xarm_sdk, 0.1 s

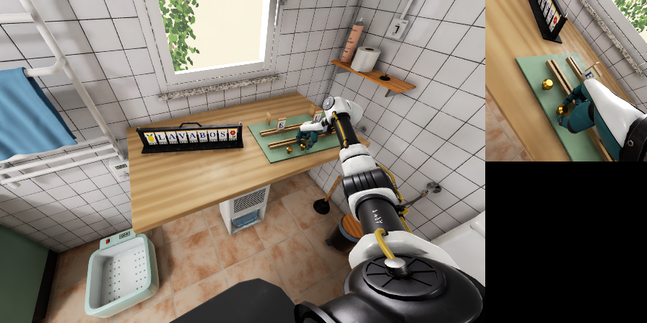R 522 -575 34, 0 0 -100, 92 38 0, 11, tips 15 28 124, 16 64 125, 7 44 65, -10 41 58, -21 41 53. Base. Camera 89 -44 570, 62 -33 -72, -45 -89 2
arm.set_servo_cartesian([522.5, -575.5, 34.4, -180.0, 0.0, 112.3])
arm.set_gripper_position(94)
arm.move_thumb(14.9, 28.3, 124.1)
arm.move_index(15.6, 64.0, 125.4)
arm.move_middle(6.6, 43.8, 64.8)
arm.move_ring(-9.5, 40.8, 57.7)
arm.move_little(-21.5, 40.8, 52.7)
base.move(0.0, 0.0, 0.0)

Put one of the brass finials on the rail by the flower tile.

arm.set_servo_cartesian([522.6, -575.3, 45.3, -180.0, 0.0, 112.3])
arm.set_gripper_position(0)
arm.move_thumb(15.9, 39.8, 121.0)
arm.move_index(17.0, 53.4, 122.0)
arm.move_middle(6.6, 43.8, 64.0)
arm.move_ring(-9.5, 41.3, 57.3)
arm.move_little(-21.2, 41.0, 52.2)
base.move(0.0, 0.1, 0.0)
